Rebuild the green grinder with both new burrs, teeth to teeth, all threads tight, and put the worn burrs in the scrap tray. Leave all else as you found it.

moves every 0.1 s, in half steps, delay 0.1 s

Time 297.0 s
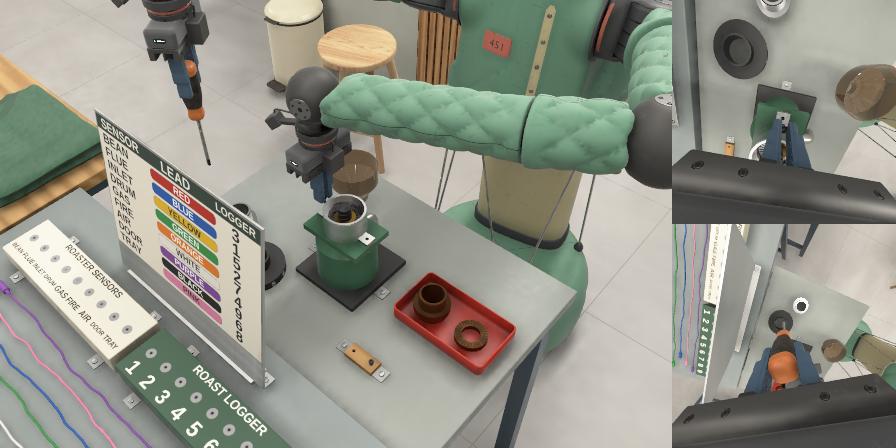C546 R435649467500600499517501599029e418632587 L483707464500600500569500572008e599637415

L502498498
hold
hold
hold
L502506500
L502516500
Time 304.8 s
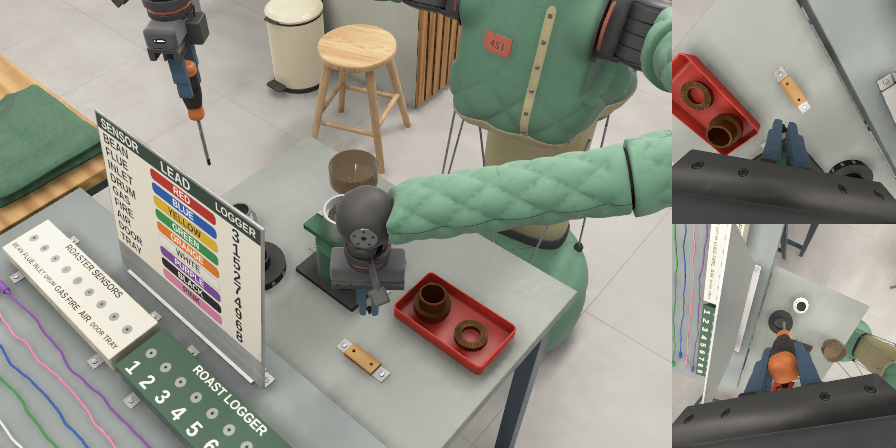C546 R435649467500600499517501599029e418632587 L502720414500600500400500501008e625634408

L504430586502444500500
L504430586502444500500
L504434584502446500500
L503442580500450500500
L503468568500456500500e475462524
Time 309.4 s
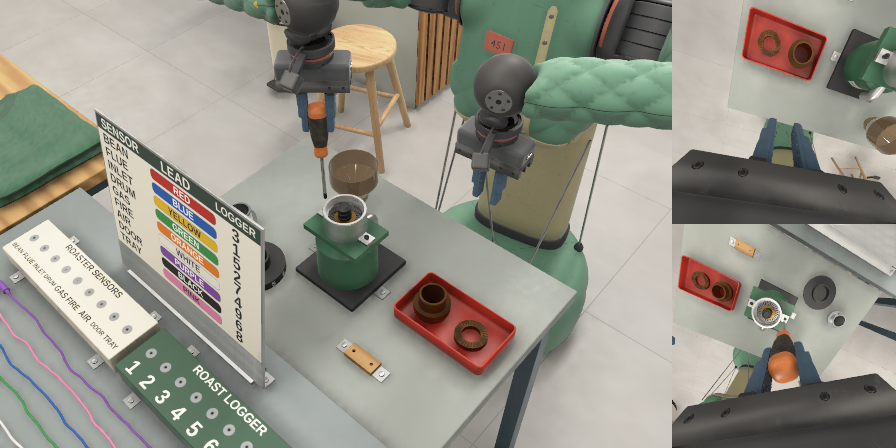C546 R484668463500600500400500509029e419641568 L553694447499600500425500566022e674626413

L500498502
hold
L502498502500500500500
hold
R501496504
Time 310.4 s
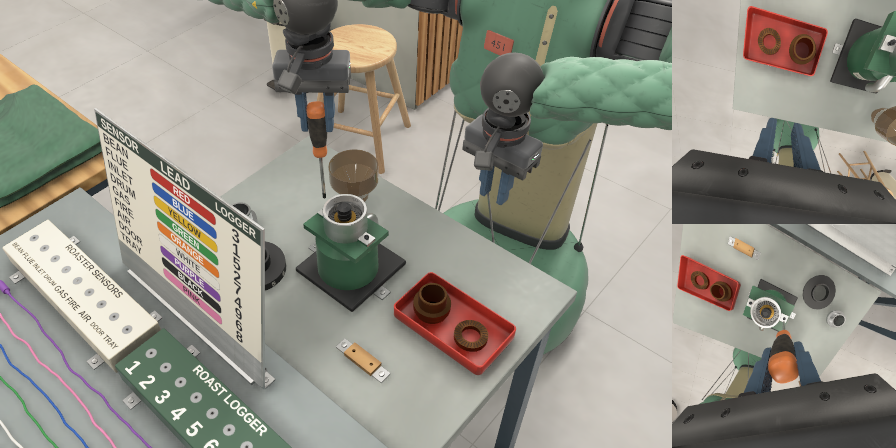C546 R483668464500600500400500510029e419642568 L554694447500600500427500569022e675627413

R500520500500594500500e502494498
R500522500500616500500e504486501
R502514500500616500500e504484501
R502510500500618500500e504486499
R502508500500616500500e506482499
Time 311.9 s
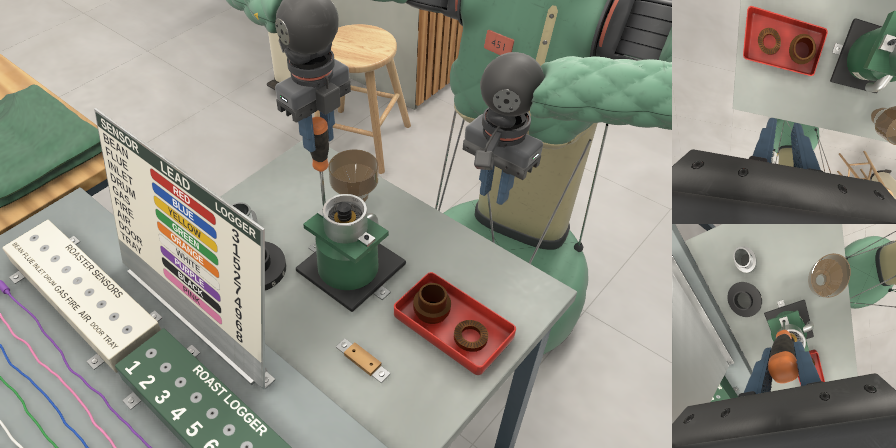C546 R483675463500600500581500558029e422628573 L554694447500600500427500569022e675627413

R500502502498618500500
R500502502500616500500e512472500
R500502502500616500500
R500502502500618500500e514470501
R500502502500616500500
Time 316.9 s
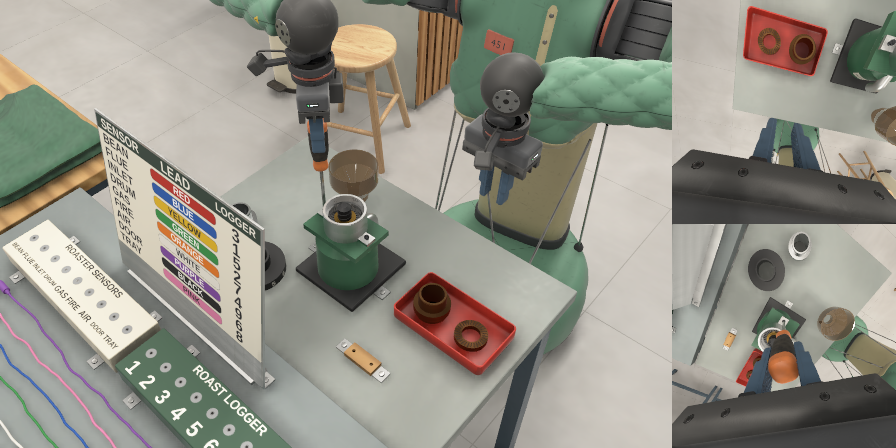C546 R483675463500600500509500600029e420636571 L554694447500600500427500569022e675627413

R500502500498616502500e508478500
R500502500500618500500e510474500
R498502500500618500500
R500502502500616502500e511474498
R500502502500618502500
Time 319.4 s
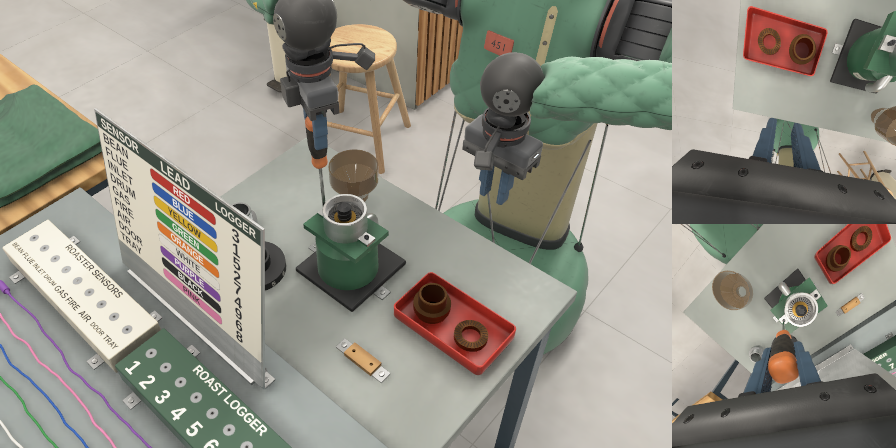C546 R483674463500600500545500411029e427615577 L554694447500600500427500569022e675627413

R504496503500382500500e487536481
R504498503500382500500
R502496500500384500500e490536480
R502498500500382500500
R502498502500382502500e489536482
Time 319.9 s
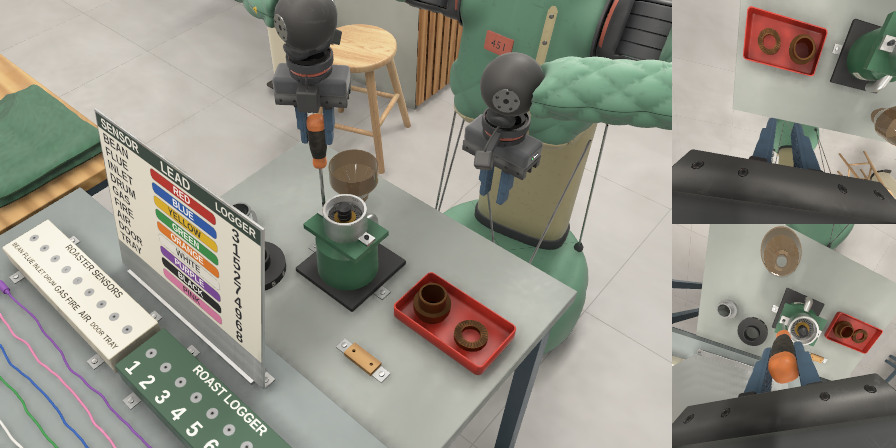C546 R483673462500600500600500496029e423624574 L554694447500600500427500569022e675627413

R504498503500382502500
R504496503500382500500e491536482
R504498503500382500500e493534484
R501496504500384500500
R501496504500382500500e493534482
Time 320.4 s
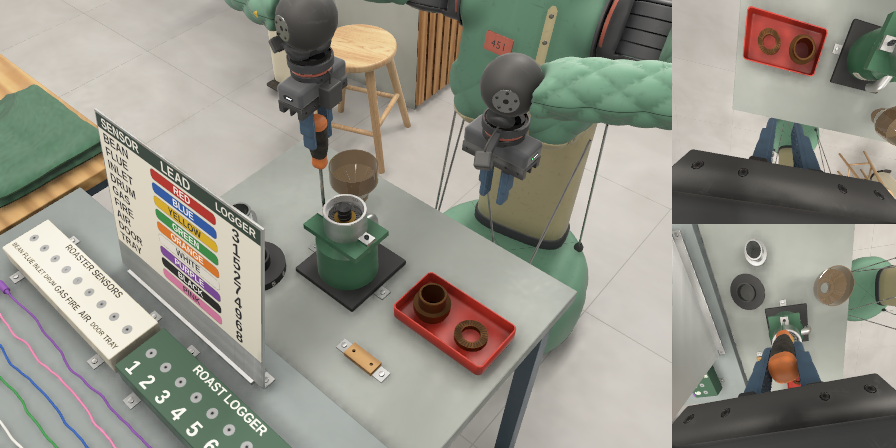C546 R483673463500600500553500585029e421632572 L554694447500600500427500569022e675627413

R502496502500382500500
R502498502500382502500e495530485
R501500504500382500500
R501496504500382500500e494530487
R501496504500382500500
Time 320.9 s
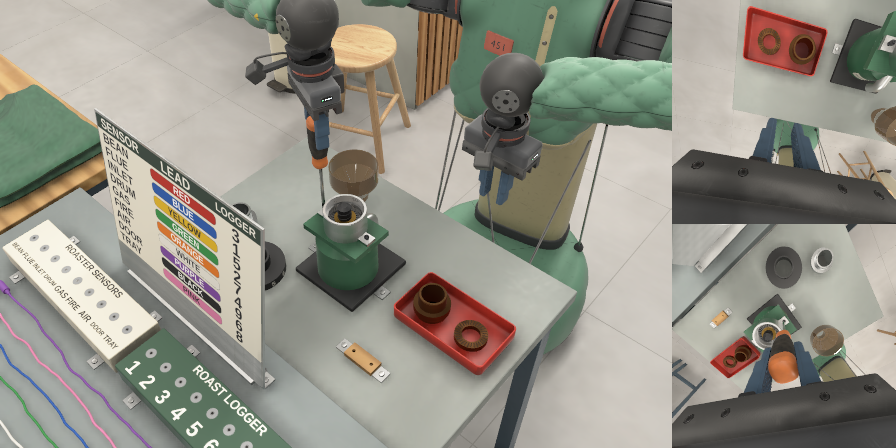C546 R483673463500600500452500588029e419640569 L554694447500600500427500569022e675627413

R502496502500382500500e497528485
R500500502500388500500
R500502502498426500500
R502506502498474500500
R502506502500536500500e500498498
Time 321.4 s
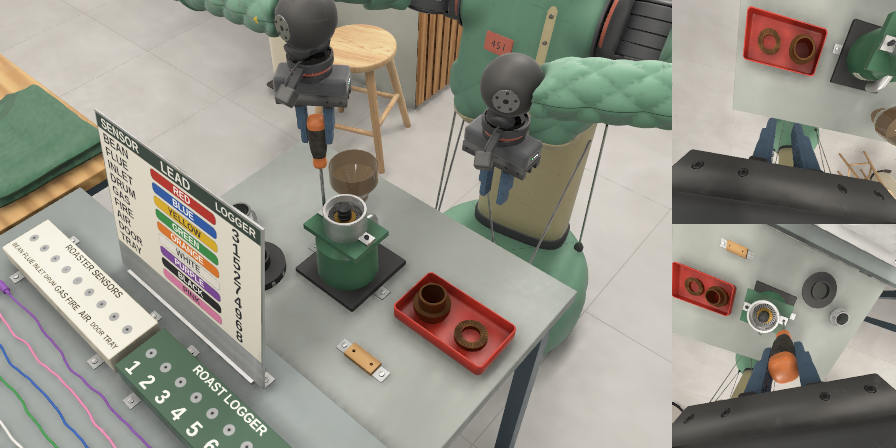C546 R483674463500600500401500512029e418646568 L554694447500600500427500569022e675627413

R502502502500586500500
R502502500500612500500e504480501
R504502501500616500500
R502502500500618500500e506478499
R502502498500618500500
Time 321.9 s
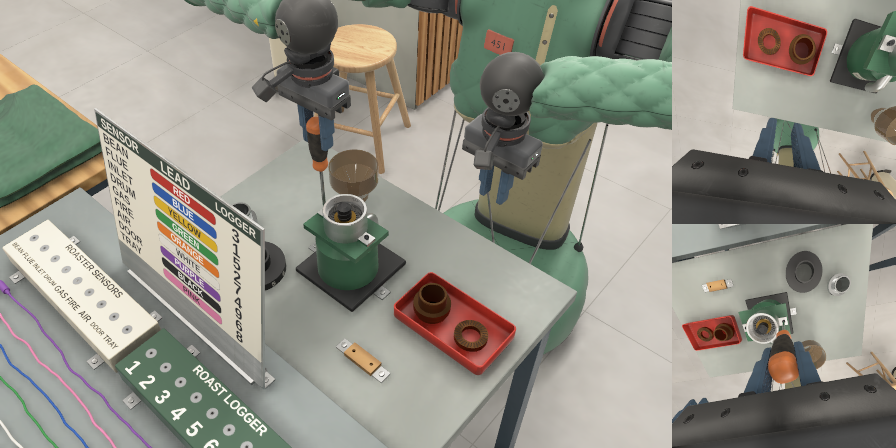C546 R483675463500600500431500573029e418642569 L554694447500600500427500569022e675627413

R500502498500616500500e506480499
R500502500498618500500
R500502500498618500500e506480503
R500502500498618500500
R500502500500618502500e508474500
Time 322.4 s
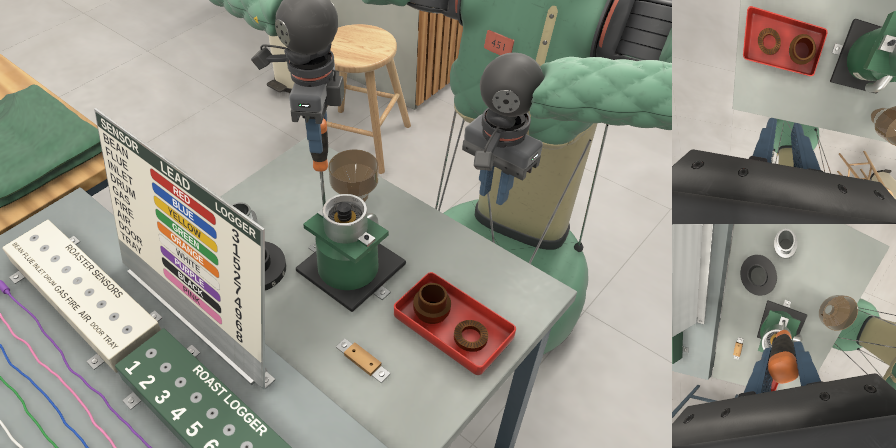C546 R483675463500600500529500596029e420636571 L554694447500600500427500569022e675627413

R500502500500620502500
R500502500500618500500e510474500
R500502500500616500500
R500502502498618502500e510474500
R500502502498618502500e510472502
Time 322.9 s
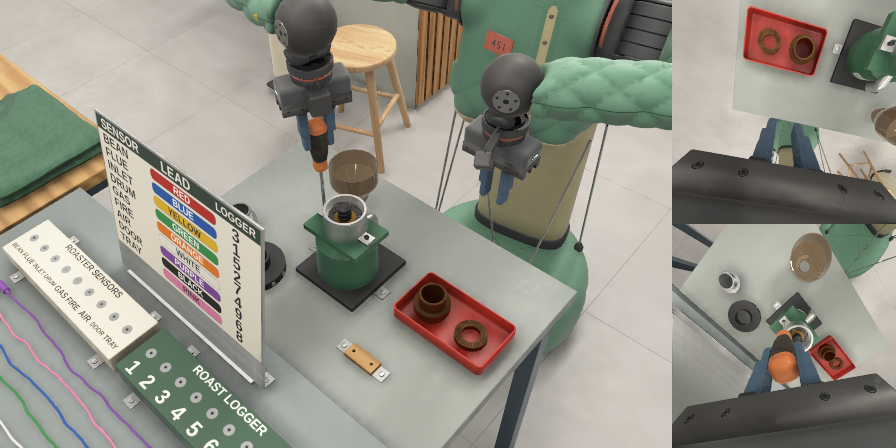C546 R483675462500600500598500521029e422628573 L554694447500600500427500569022e675627413

R498502502498618500500
R498502502500616500500e512472500
R500502502500618500500
R501502504500618500500e516468501
R501502504500620500500
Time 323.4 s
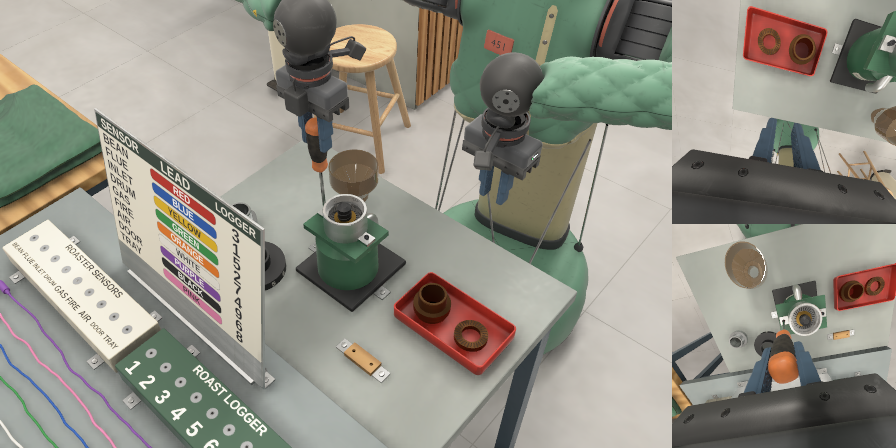C546 R483675463500600500567500425029e425619575 L554694447500600500427500569022e675627413

R501502504500618500500e516468499
R501502504500614500500
R502502502500580500500
R502502502500534500500
hold
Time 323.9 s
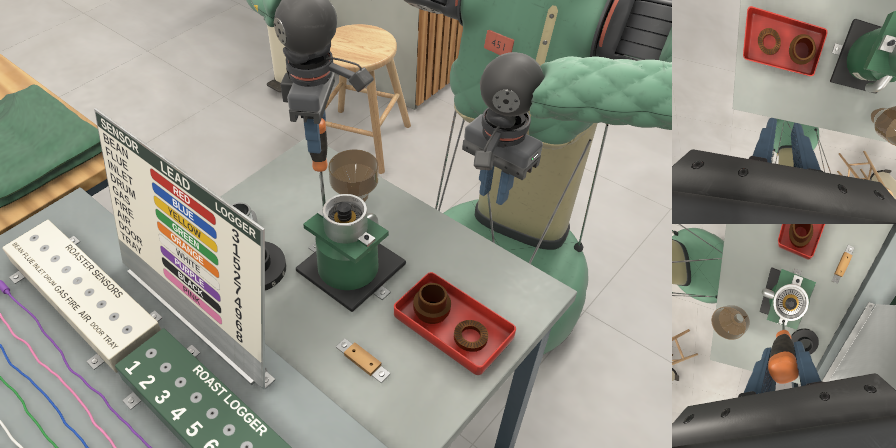C546 R483675463500600500476500403029e429611577 L554694447500600500427500569022e675627413

hold
R500492502e503498493
R500484502500492500500
R502484502500452502500
R502490502500410502500e485534483
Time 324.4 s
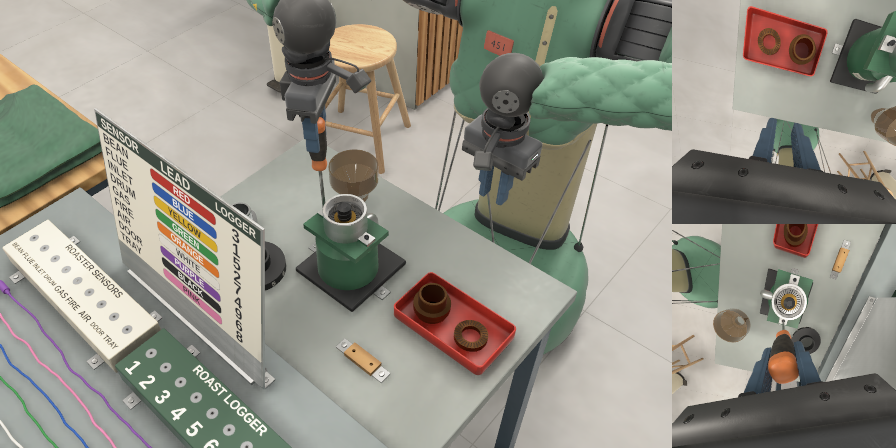C546 R482674463500600500475500403029e430610578 L554694447500600500427500569022e675627413

R500498500500388500500e481542480
R502498500500382500500
R502498500500380500500e484542479
R502496502500384500500
R504496503500382500500e488538479
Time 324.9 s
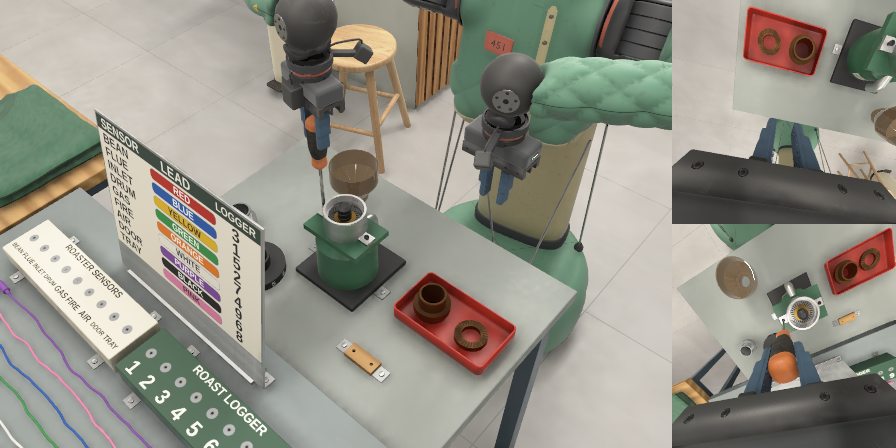C546 R483674463500600499563500422029e426619576 L554694447500600500427500569022e675627413

R502498502500382500500
R502496500500384500500e492534480
R502498500500382500500
R504496501500384502500e492534480
R504498503500384502500
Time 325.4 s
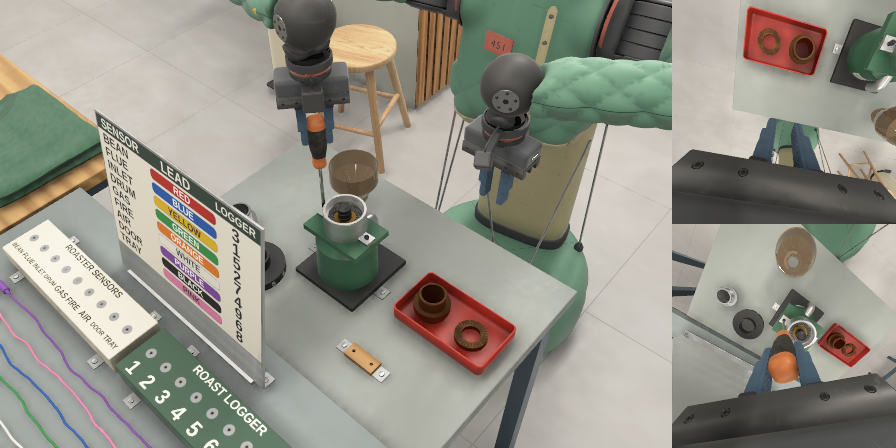C546 R483673462500600500598500518029e422627573 L554694447500600500427500569022e675627413

R503498505500384502500e493532482
R503498505500384500500
R502496502500382500500e493534482
R502496502500382500500e495530483
R501498504500384502500
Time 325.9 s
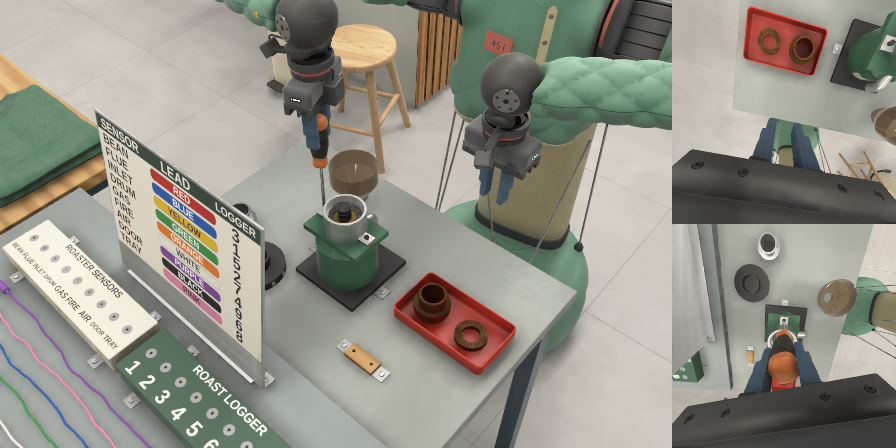C546 R483673463500600500533500594029e420635571 L554694447500600500427500569022e675627413

R501498504500382502500e495532485
R502498502500384500500
R502496502500382500500e495532485
R499498504500384500500
R499496504500380500500e497530485
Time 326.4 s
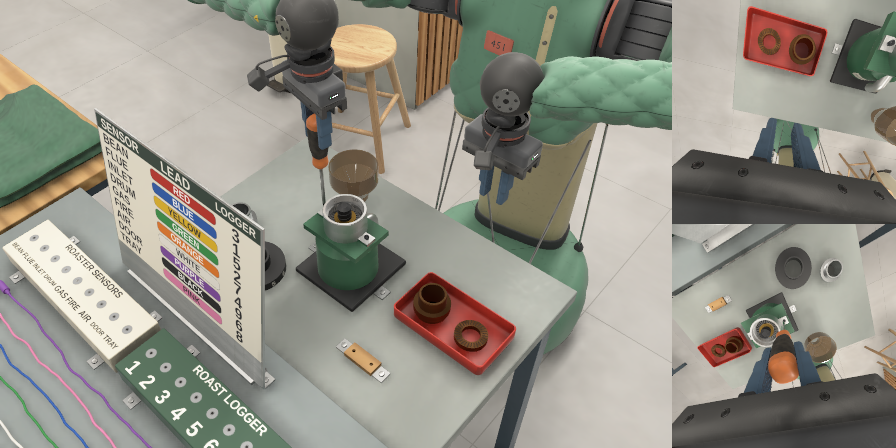C546 R483674463500600500435500576029e419642569 L554694447500600500427500569022e675627413

R499498504500388500500
R502502502500426500500
R502508502500476500500e500512492
R502506500500536500500e503496494
R502502502500586500500
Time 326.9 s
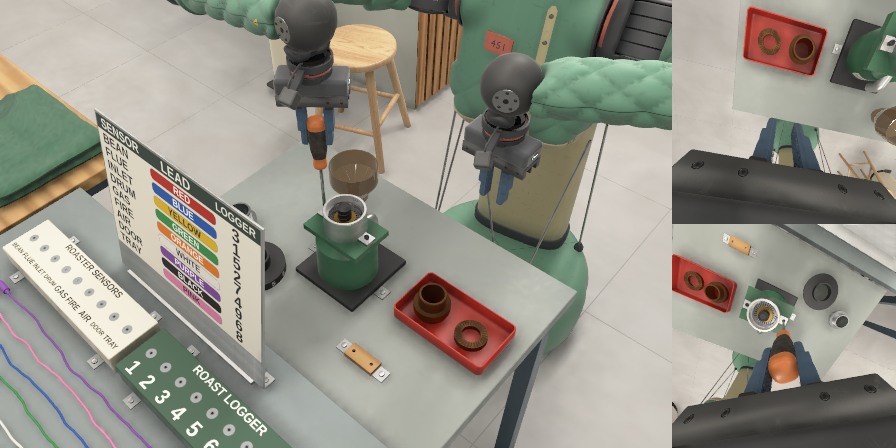C546 R483675463500600500401500511029e418648567 L554694447500600500427500569022e675627413

R504502501498610500500e504484501
R502502500498616500500
R502502500500620500500e506478499
R502502498500616500500
R502502498500620500500e506478499
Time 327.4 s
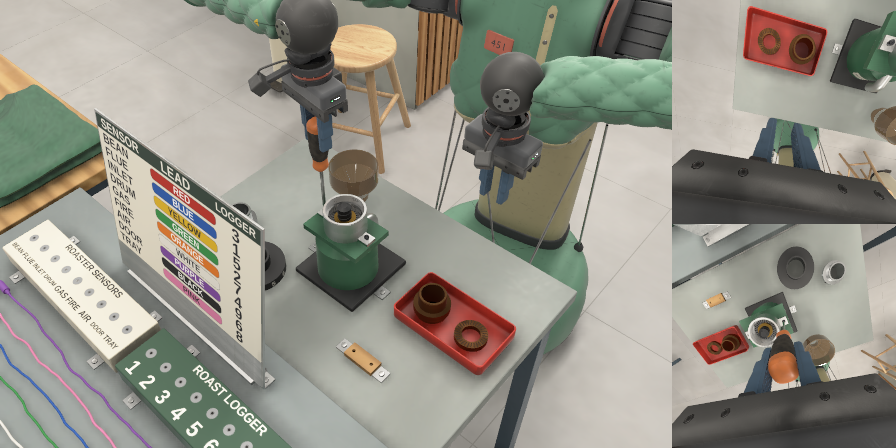C546 R483675463500600500448500585029e418642569 L554694447500600500427500569022e675627413

R500502500500616500500
R500502500498616500500e506480501
R500502500498616500500
R500502500500618502500e508476500
R500502500500618500500
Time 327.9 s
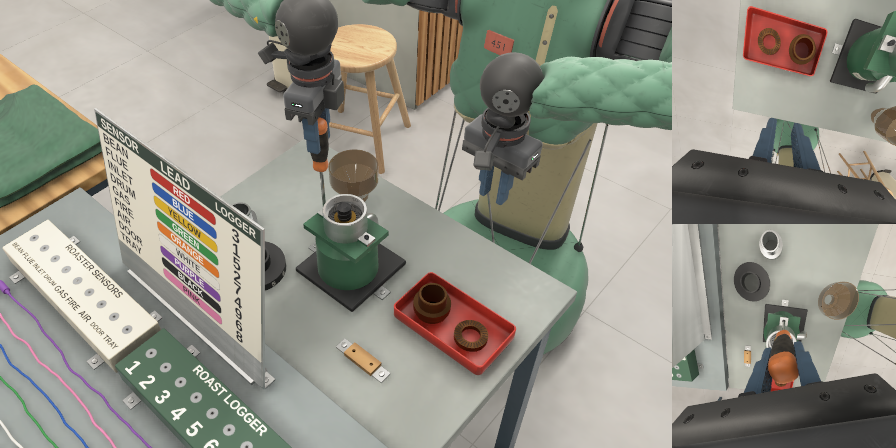C546 R483675463500600500549500587029e420635571 L554694447500600500427500569022e675627413

R500502500500618500500e508476500
R500502502500616500500
R500502502500618502500e510472500
R500502502500618500500
R500502502500616500500e510474500
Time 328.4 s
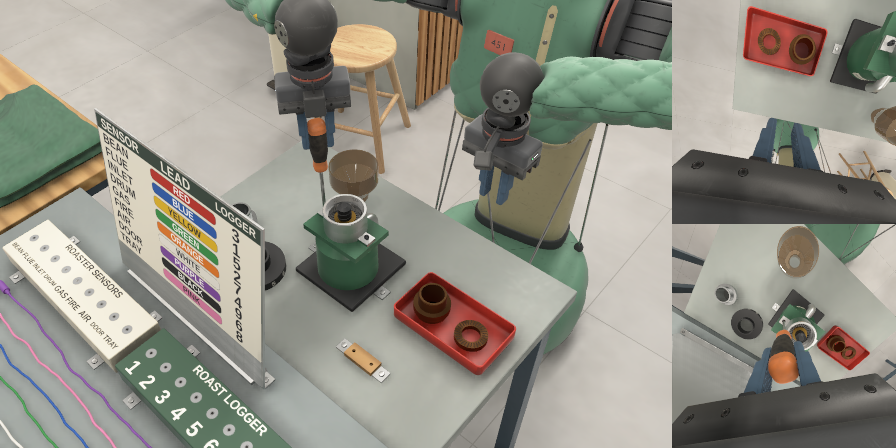C546 R483675462500600500600500499029e422628573 L554694447500600500427500569022e675627413

R500502502500620500500
R499502504500620500500e514470501
R499502504500618500500
R499502504500616500500e514470501
R501502504500616500500
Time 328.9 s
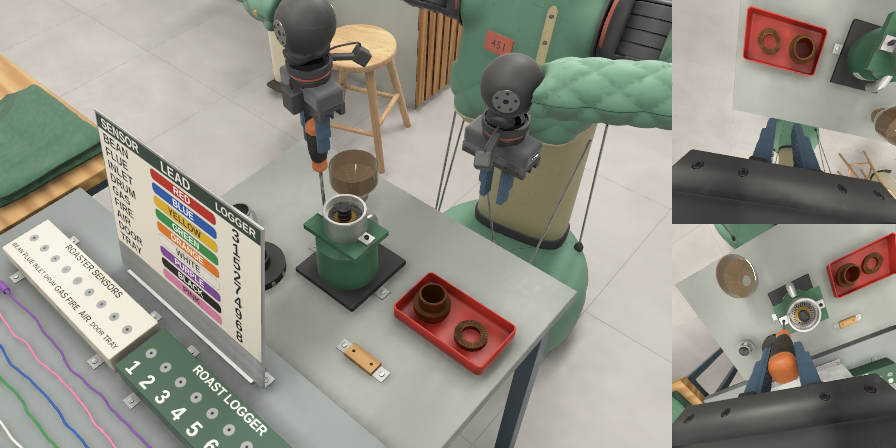C546 R483675463500600500549500413029e425619576 L554694447500600500427500569022e675627413

R501502504500614500500e516468499
R502502502500580500500
R502502502500534500500
hold
hold
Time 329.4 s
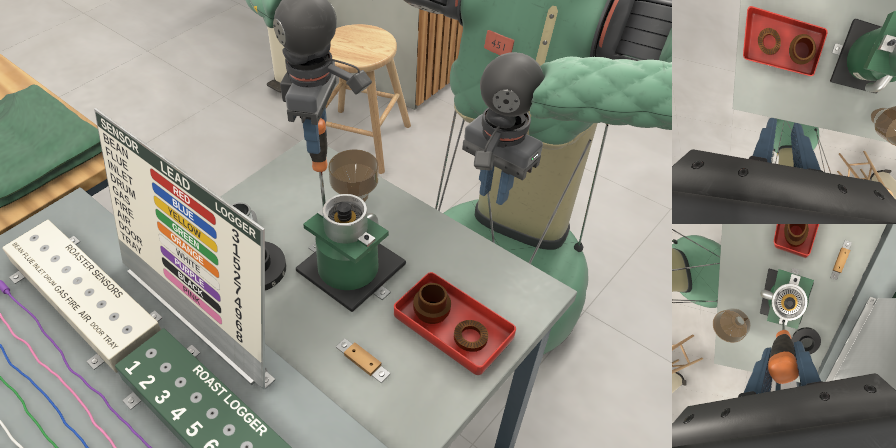C546 R483676463500600500473500404029e429612577 L554694447500600500427500569022e675627413

R502492502
R502484502500492502500
R502484502500452502500
R502490500500410500500e487530483
R500498500500386500500e483540481
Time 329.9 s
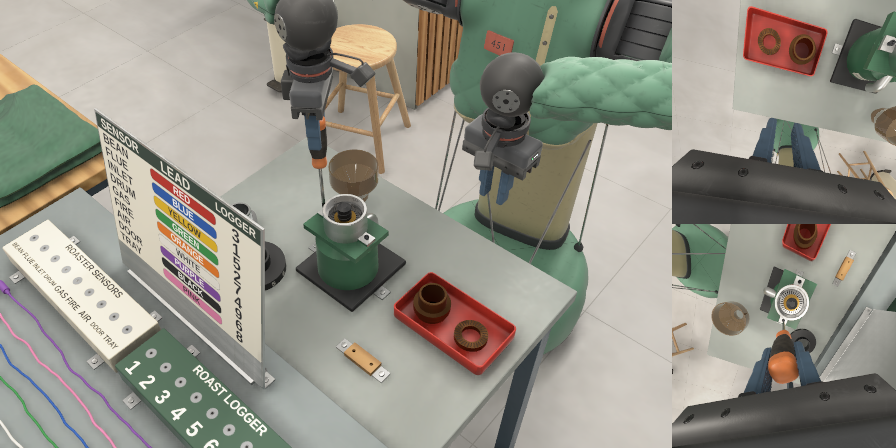C546 R483674463499600500495500400029e428613577 L554694447500600500427500569022e675627413

R500496500500382500500
R502498502500382500500e483544481
R502498502500384500500
R504496503500382500500e490536480
R502498500500380500500
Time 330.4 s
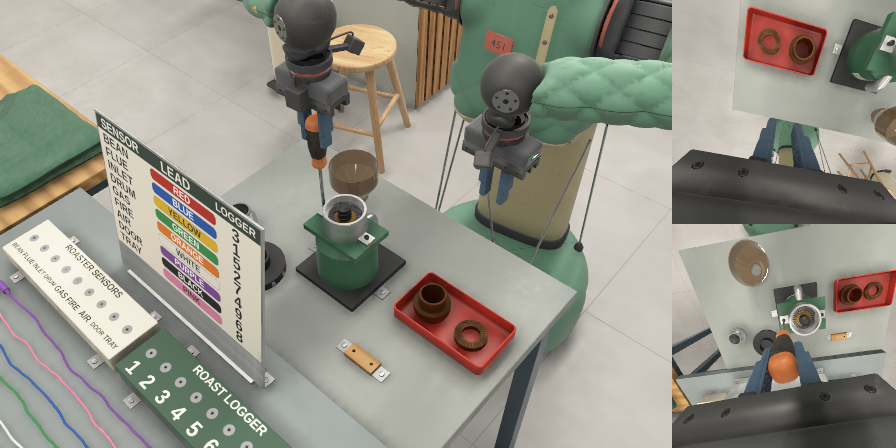C546 R483674463500600500584500446029e424622575 L554694447500600500427500569022e675627413

R504496501500382500500e492534480
R502498502500382502500
R504496503500382502500e492534480
R504498503500382500500
R504498503500384500500e493532482
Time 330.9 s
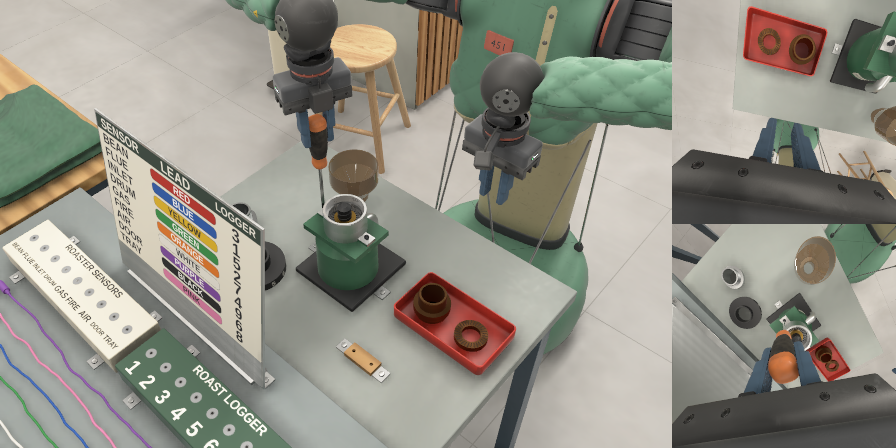C546 R483674463500600500588500547029e421630572 L554694447500600500427500569022e675627413

R502498502500382500500
R502496502500382502500e495530483
R501498504500382502500
R503496505500382500500e495530485
R501498504500384500500
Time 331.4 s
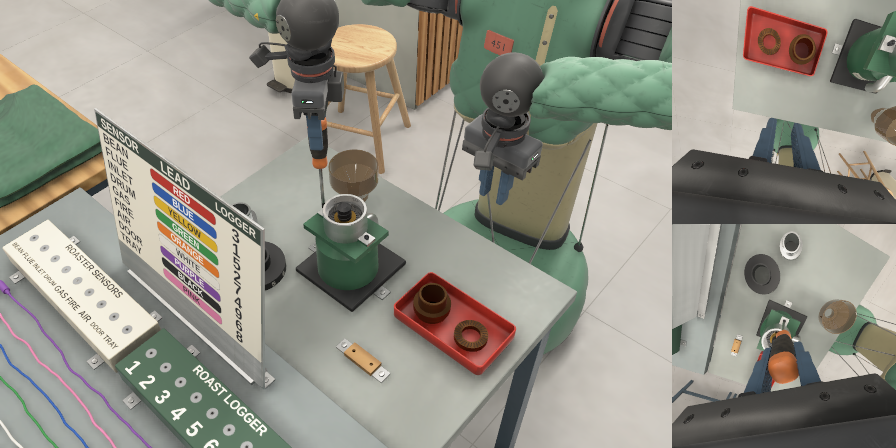C546 R483674463500600500503500600029e419638570 L554694447500600500427500569022e675627413

R500498502500382500500e497528485
R500498502500384500500
R502496502500382500500e497530485
R501496504500380500500
R501496504500388500500e496530487
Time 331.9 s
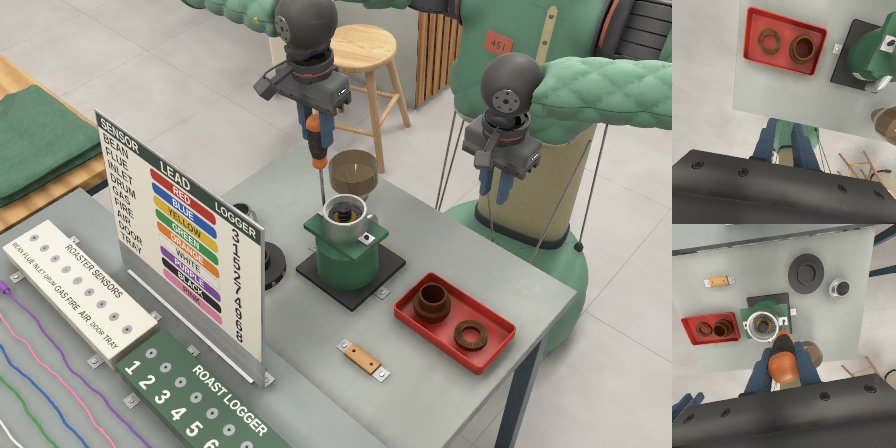C546 R483674463500600500414500551029e418644568 L554694447500600500427500569022e675627413

R500504502500426500500
R500506502498472500500
R502508502500536500500
R504504503500586500500e502488500
R504502501500612500500
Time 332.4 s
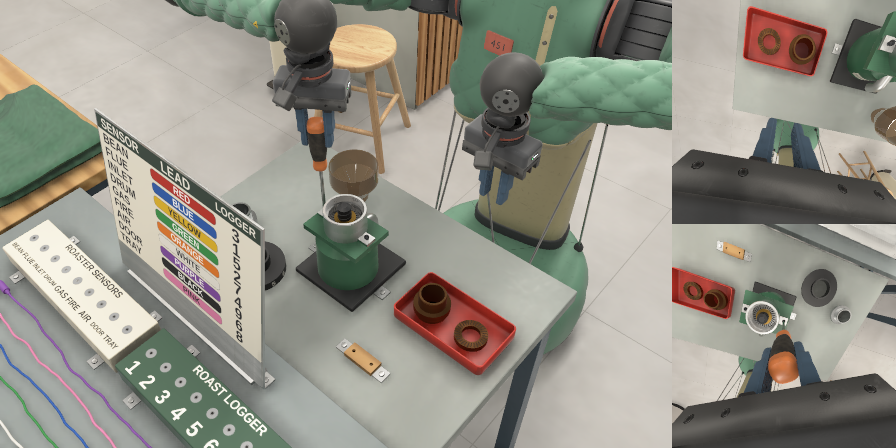C546 R483675463500600500404500529029e418648567 L554694447500600500427500569022e675627413

R502500500500618500500e504480501
R502502498500616500500
R502502498500618500500e506478499
R502502500500616500500
R500502500498616500500e506480501
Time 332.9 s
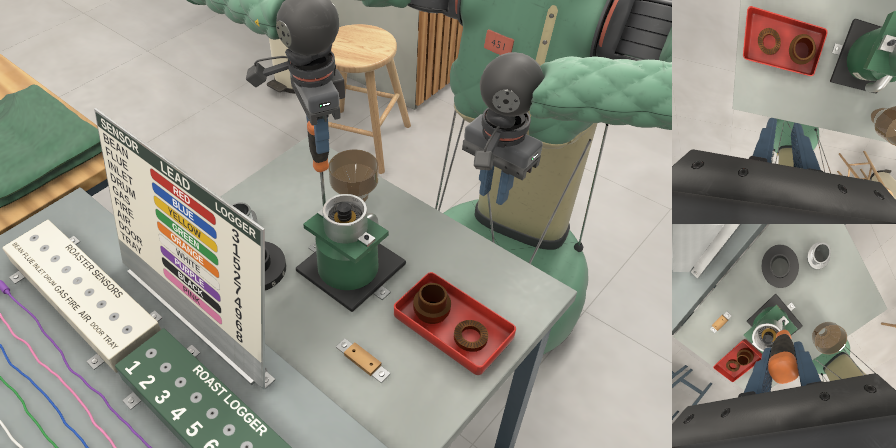C546 R483676463500600500478500597029e419642569 L554694447500600500427500569022e675627413

R500502500498618500500
R500502500500618500500e506480499
R500502500500618500500
R500502500500618500500e508476501
R500502500500616502500
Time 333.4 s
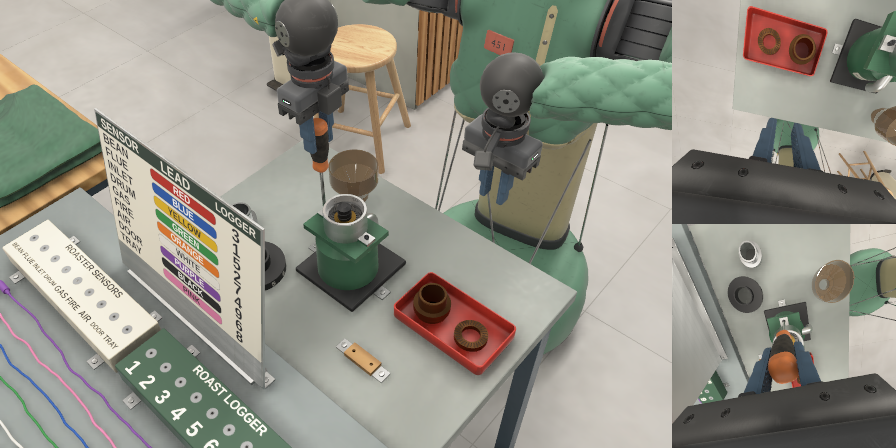C546 R483676463500600500574500567029e420635571 L554694447500600500427500569022e675627413

R500502502500616502500e508476500
R500502502500618500500
R498502502500618500500e510472502
R500502502500618500500
R499502504500620502500e512472500
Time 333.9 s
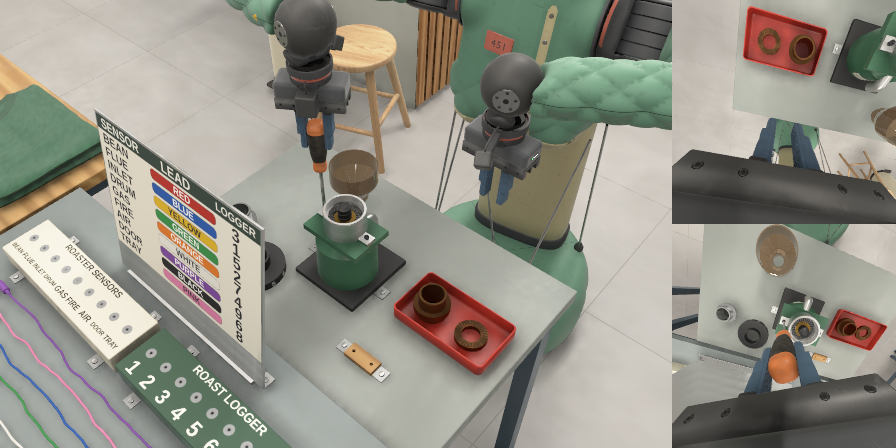C546 R483676462501600500595499469029e422627573 L554694447500600500427500569022e675627413

R499502504500618502500
R499502504500618500500e512472500
R499502504500616500500
R501502504500618500500e516466499
R501502504500614500500
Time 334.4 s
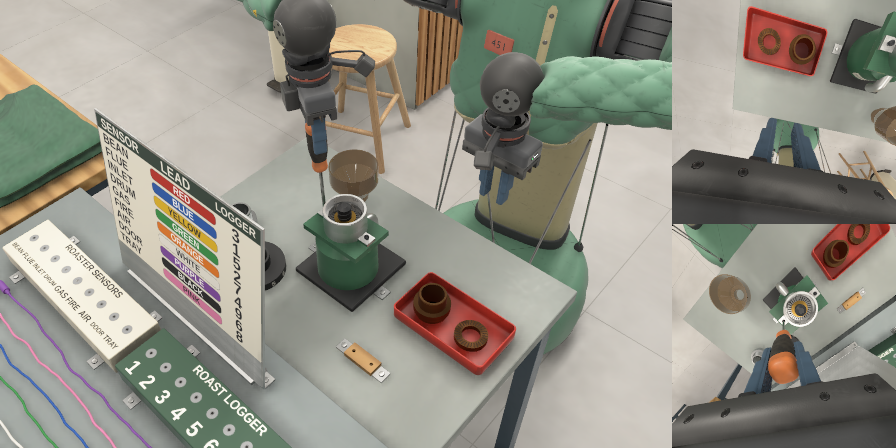C546 R482676463500600500519500402029e425619576 L554694447500600500427500569022e675627413

R502502502500578500500
R502502502500536500500
hold
hold
R502492502
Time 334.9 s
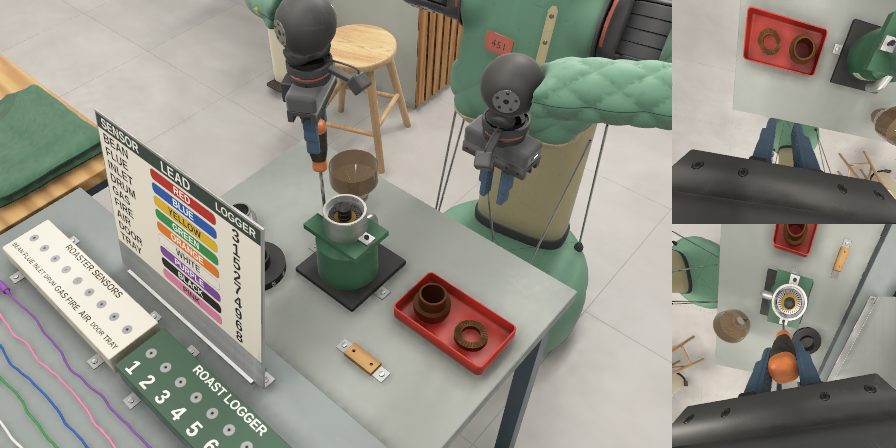C546 R483676463500600500473500404029e428614577 L554694447500600500427500569022e675627413

R502484502500490500500
R502484502500452502500e496512487
R502490502500410502500e491526484
R502496500500386500500e485538481
R500498500500382500500
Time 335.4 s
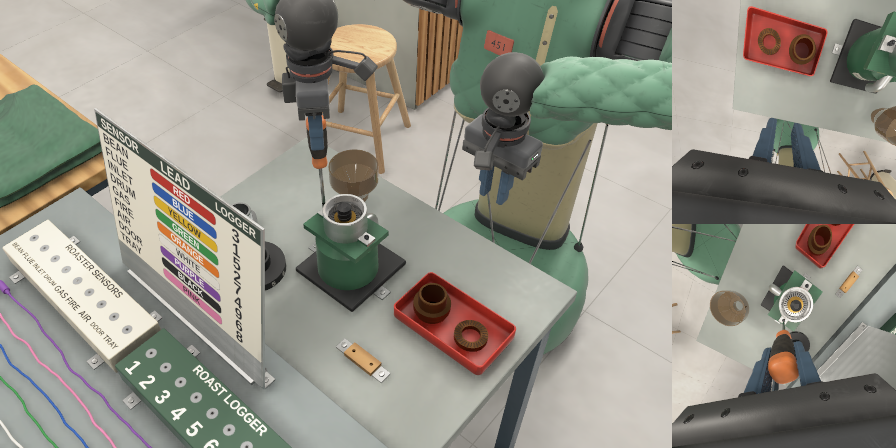C546 R483674463500600500516500401029e427616577 L554694447500600500427500569022e675627413

R500498500500384500500e485540481
R502498502500384500500
R502496502500382500500e490536480
R504496501500384500500
R504496501500382500500e492534480
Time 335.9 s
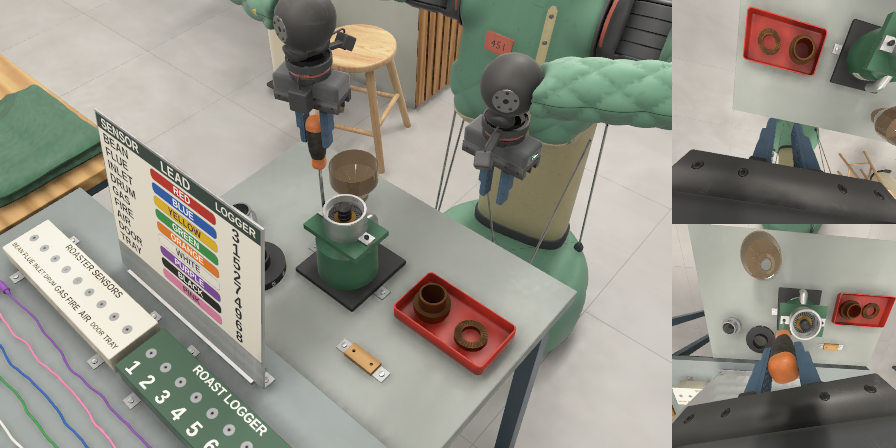C546 R483674463500600500593500464029e423625574 L554694447500600500427500569022e675627413

R504498501500382502500
R502498502500382502500e493532482
R504498503500382500500
R504496503500380500500e493534482
R502498502500382500500
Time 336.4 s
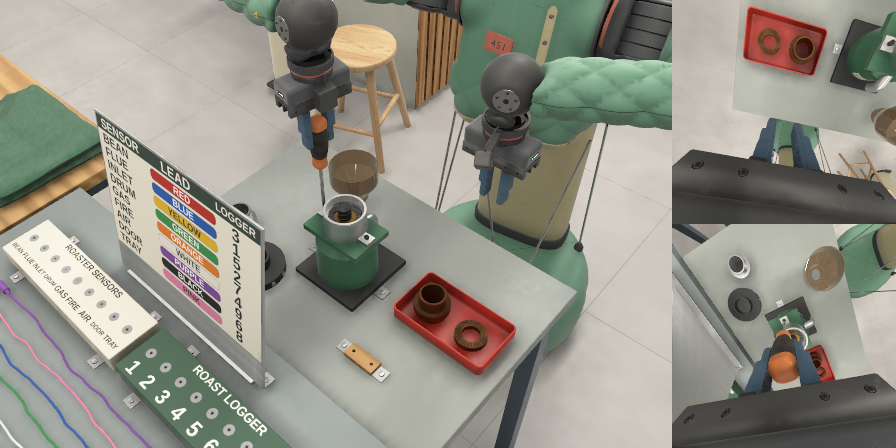C546 R483674463500600500576500565029e421633572 L554694447500600500427500569022e675627413

R501498504500384502500e495532483
R501498504500384502500
R501496504500382500500e495530485
R501496504500382500500
R502496502500382500500e497528485
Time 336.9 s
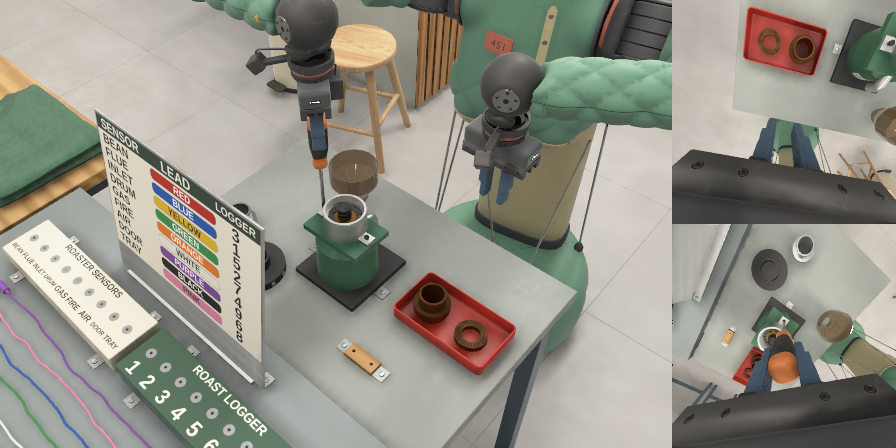C546 R483674463500600500481500598029e419640569 L554694447500600500427500569022e675627413

R502498502500384500500
R502496502500382500500e497530485
R499498504500384500500
R499498504500386502500e496528489
R500502502500424500500
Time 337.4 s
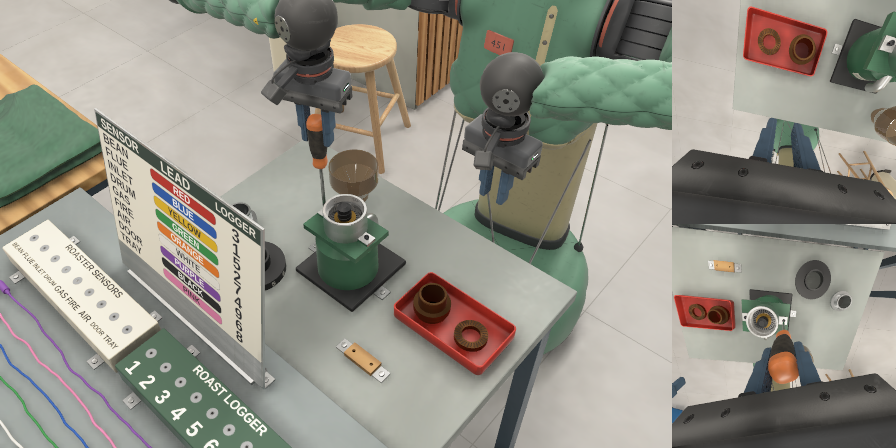C546 R483674463500600500405500532029e418647567 L554694447500600500427500569022e675627413

R502506502500476500500
R502508502500536500500
R504502503498584500500e502490500
R502500500498608500500
R502500500500612500500e504482501
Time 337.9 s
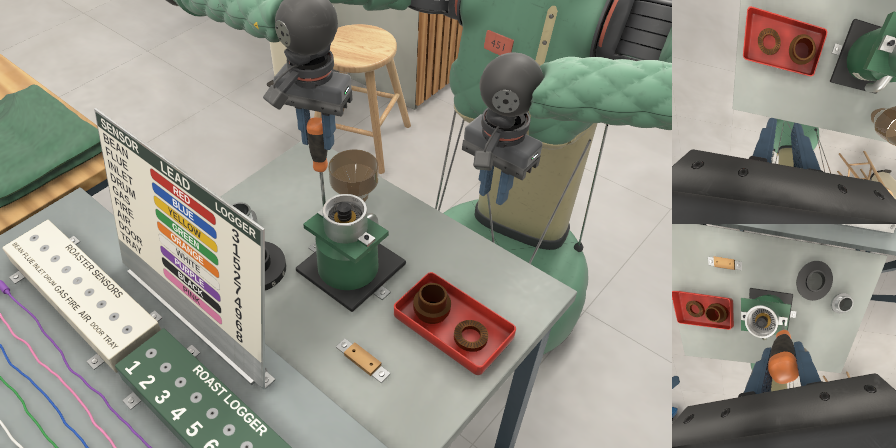C546 R483676463500600500412500548029e418648567 L554694447500600500427500569022e675627413

R502502498500612500500
R502502498500614500500e506478499
R502502500500614500500
R500502500498614500500
R500502500498616502500e506480499
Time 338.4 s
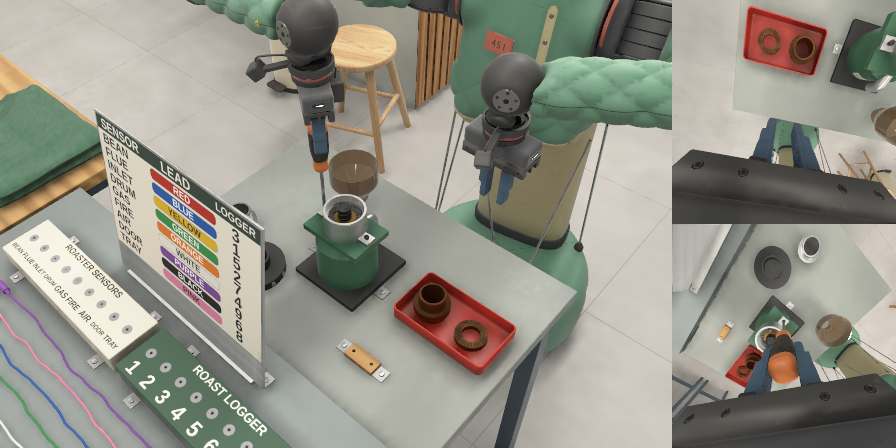C546 R483676463500600500495500600029e419642569 L554694447500600500427500569022e675627413

R500502500500616500500
R500502500500616502500e506476501
R500502500500614502500
R500502500500616502500e506478501
R498502502498616500500
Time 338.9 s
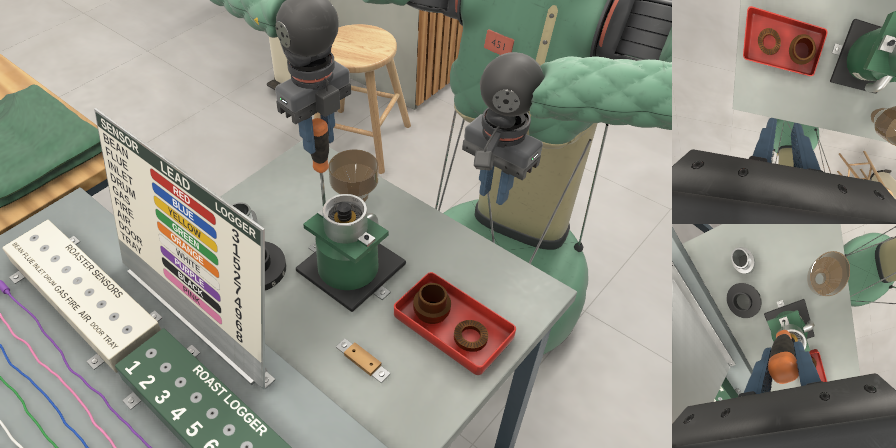C546 R483676463500600500583500556029e420635571 L554694447500600500427500569022e675627413

R498502502498616500500e508478501
R500502502500614500500
R500502502500616502500e512468500
R500502502500614502500
R500502502500614500500e510474500
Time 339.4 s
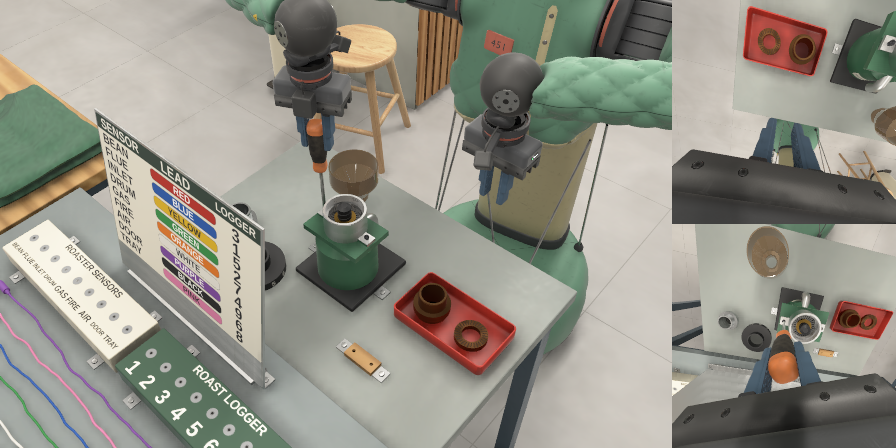C546 R483676463500600500590500457029e422628573 L554694447500600500427500569022e675627413

R499502504500616500500
R499502504500614500500e512474500
R501502504500578502500
R502502502500534502500
hold
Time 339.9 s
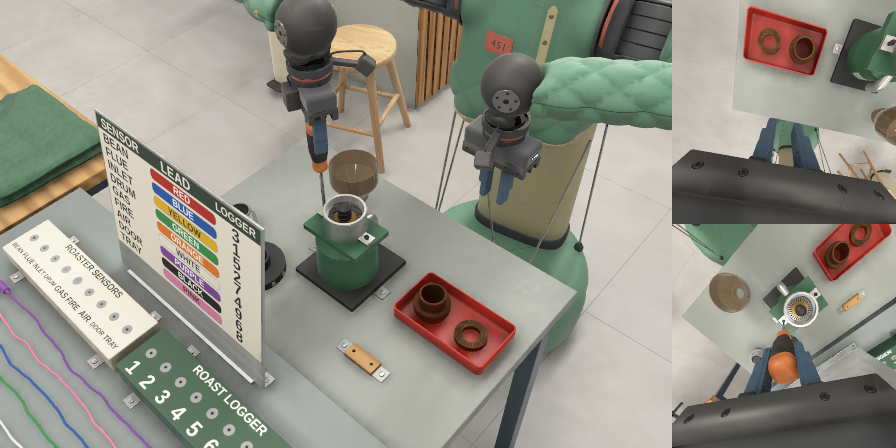C546 R483676463500600500530500405029e425620575 L554694447500600500427500569022e675627413

hold
R500496502500498500500
R500490502500492500500
R500488502498488500500
R501488504498486500500
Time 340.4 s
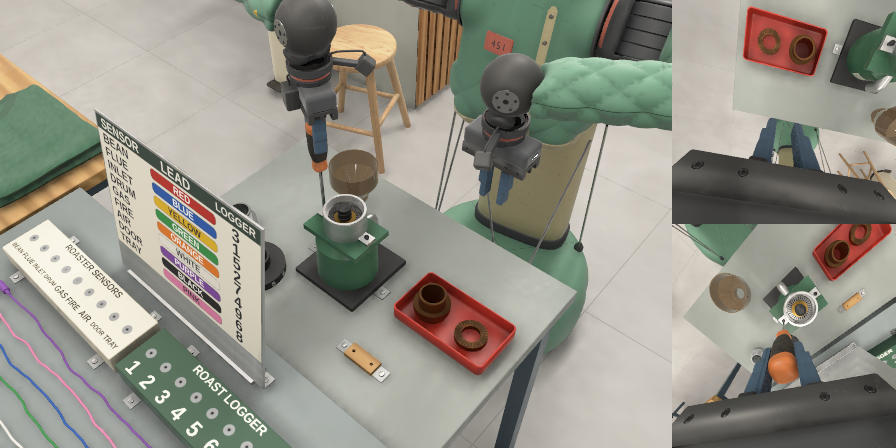C546 R482675463500600500532500405029e425620575 L554694447500600500427500569022e675627413

R501492504500486500500
R502490502500488500500
R502472500500492500500
R502452502500492500500
R504442501500470500500e508488489
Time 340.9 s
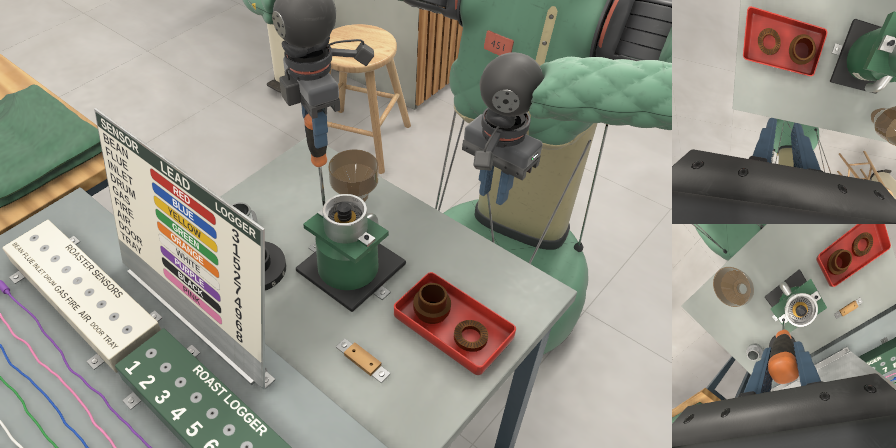C546 R482671463500600499541499409029e425621576 L554694447500600500427500569022e675627413

R504444501500442500500e505496483
R507456497500416502500e501510474
R512468492500398502500e498522465
R517480487500390500500e500526459
R519482485500388500500e500528457
